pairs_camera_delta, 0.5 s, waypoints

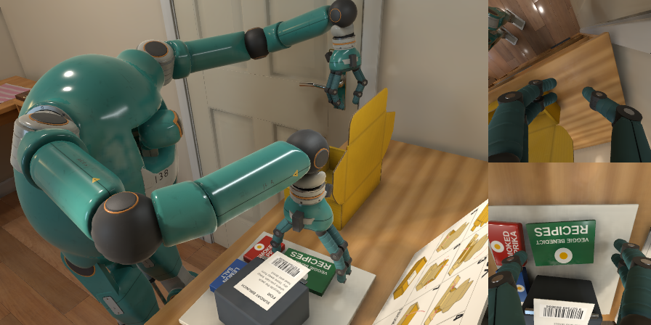R 123 183 790, 10 86 51, 83 21 -52, 124, tips 0 -71 146, 12 70 147, -12 70 147. L 287 -171 1158, 15 90 40, 92 -28 28, 36, tips 0 27 146, 12 -26 147, -12 -26 146. Base. Camera 1503, -9 -86 -51

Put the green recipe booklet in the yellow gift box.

R: position x=-9 y=+12 z=+14 rotation rx=+0.0 ry=+0.1 rz=-0.1 grip=+1 thumb thumb_x=+0 thumb_y=+0 thumb_z=+0 index index_x=+0 index_y=-1 index_z=+0 middle middle_x=+0 middle_y=+0 middle_z=+0 | L: position x=+0 y=+0 z=+0 index index_x=+0 index_y=+0 index_z=+0 middle middle_x=+0 middle_y=+0 middle_z=+0 | base forward=+0 left=+0 turn_left=+0.0
